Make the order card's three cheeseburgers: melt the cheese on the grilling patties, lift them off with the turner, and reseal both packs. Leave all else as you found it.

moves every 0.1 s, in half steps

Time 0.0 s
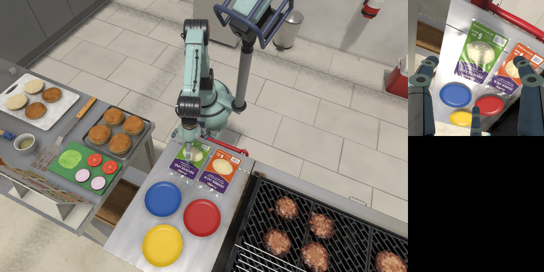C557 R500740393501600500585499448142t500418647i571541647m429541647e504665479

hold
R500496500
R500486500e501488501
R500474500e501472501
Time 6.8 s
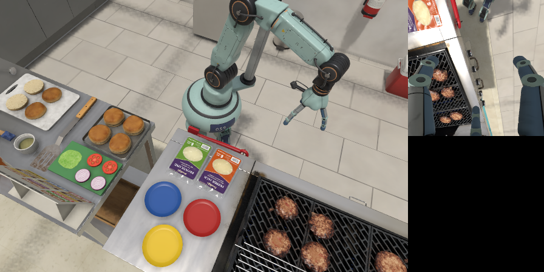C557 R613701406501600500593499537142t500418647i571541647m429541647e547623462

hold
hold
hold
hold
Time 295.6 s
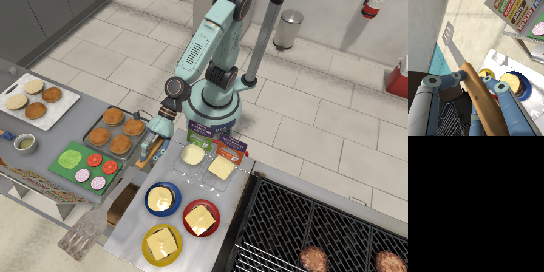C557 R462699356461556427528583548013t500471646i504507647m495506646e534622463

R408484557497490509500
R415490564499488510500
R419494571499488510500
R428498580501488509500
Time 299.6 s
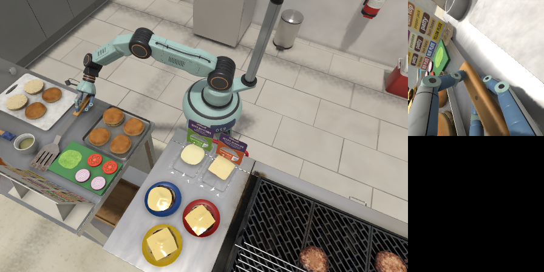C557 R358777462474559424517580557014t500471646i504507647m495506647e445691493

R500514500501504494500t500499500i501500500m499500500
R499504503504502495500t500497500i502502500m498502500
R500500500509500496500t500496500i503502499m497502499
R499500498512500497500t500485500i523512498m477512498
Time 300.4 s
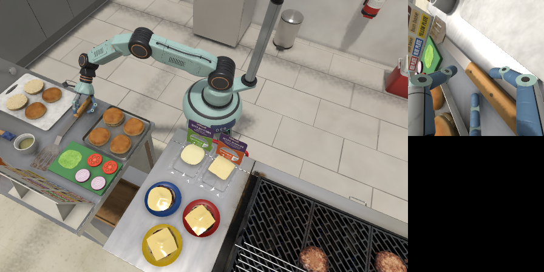C557 R358777462478572434523569568066t500454647i535518643m466517643e446688489

R498500494519500493500t500511500i510507501m490508501
R498502494519500493500t500511500i505505502m495506503
R498502494517500494500i501504503m499504503
R497502492517500494500i498502503m501503504
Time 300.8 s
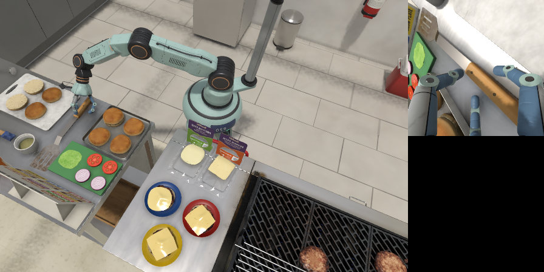C557 R357776461481581445526559577065t500466647i540521644m462520644e446686485

R497504492517500494500i496501503m503502503
Ri494500503m505501503
R499506498504500500500i492499502m507500502
Ri492499502m507500502
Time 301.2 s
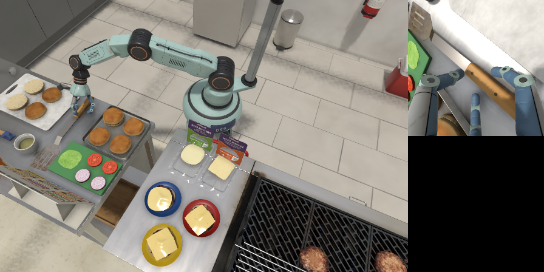C557 R357776461483585451527552581058t500467647i534519647m466519647e446685482

Ri492499501m508500501
R501506497i494499500
R500506496505500497500i495499499m506501500
R498504494513500494500
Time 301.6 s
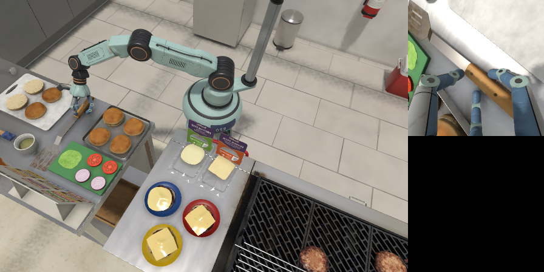C557 R357776461484586452527551582051t500467647i529518648m472517648e446685481

R498504494
Ri498499499m502501499
Rm500501499
Ri499499499
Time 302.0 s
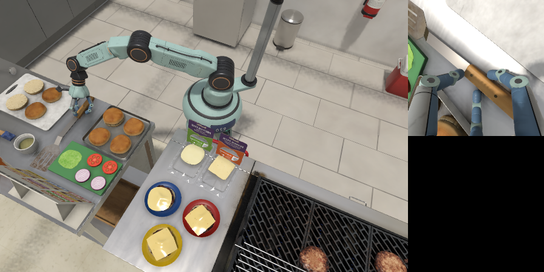C557 R357777460485588456528547584048t500467647i527517647m474517647e446686480

Rm499501500
Ri501499500m498500500
R501480502i502500500
R500446504m497500500
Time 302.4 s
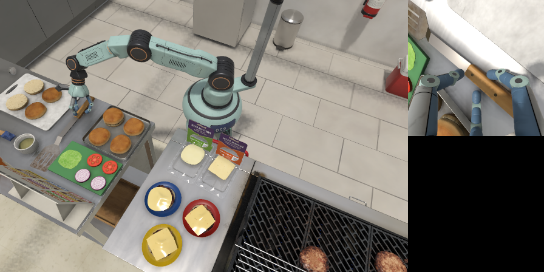C557 R357774460485588455528547584049t500467647i527516646m473517646e446685480

R514420503503498501500t500513500i490494500m509493500
R537414498504492500500i490494500
R563428490508482497500t500513499i490494500m510494500
R586450485511474495500t500512500i489494500m511494500
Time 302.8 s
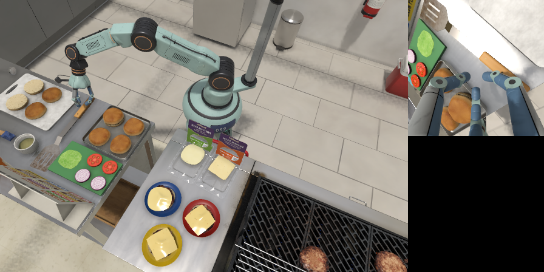C557 R364759460488590458523544587027t500479647i519511647m481511647e453670478

R598464482511468495500t500505500i491495500m509495500
R604470481514468496500t500505500i496497500m505497500
R604472481514468496500t500502499i498499499m502499499
R604472481513468494500t500508497i493496496m507496496
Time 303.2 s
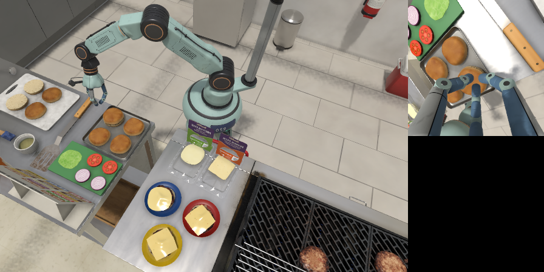C557 R389751456500594466500534594011t500487646i512507646m488507646e465652473

R604474481513468494500t500501500i499499500m501499500
R605474478513468494500t500506497i492495496m508495496
R605472478513468494500t500510495i486492492m514492492
R606472480514466496500t500498501i502501501m498501501
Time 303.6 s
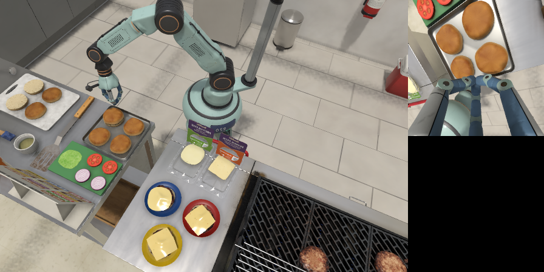C557 R412745452509597476479525594000t500492644i506503644m494503644e479640468

R604472481514468496500
R606472480513468494500
R603472479513468494500
R603472479514468496500
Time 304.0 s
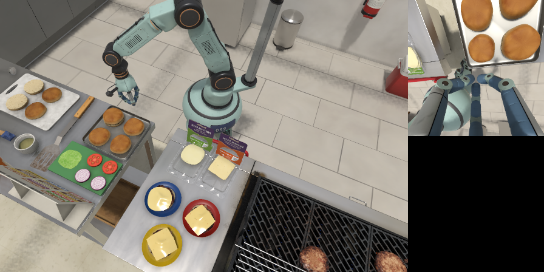C557 R435739448515598489457517589008t500488646i510506646m490506646e496630464

R603472479514468496500
R606474480513468494500
R604474481513468494500
R606472480513468494500
